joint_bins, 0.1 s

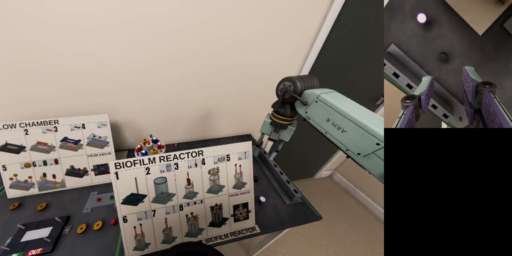R joints 93 107 -72 104 -69 102 -127, 584 -279 175, 0 0 -100, 61 79 0, 36. Torso joints 599. Base. Camera 243 0 544, 80 0 -60, 0 -100 0

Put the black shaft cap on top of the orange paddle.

131 121 121 135 119 122 127 77 128 128 128 128
